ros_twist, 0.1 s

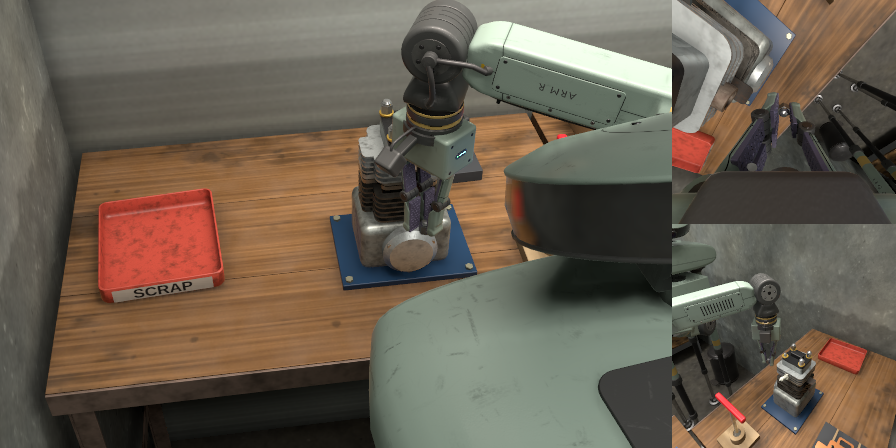R 606 -18 154, 1 0 -100, -88 -48 0, 13. Base. Camera -133 288 846, 73 -19 -66, -26 -97 -2

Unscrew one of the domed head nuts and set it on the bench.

twist: {linear: {x: -0.036, y: 0.008, z: -0.200}, angular: {x: -0.04, y: 0.00, z: -1.69}}
gripper: {position: 0.007}
cmd_vel: {linear: {x: 0.000, y: 0.000}, angular: {z: 0.00}}
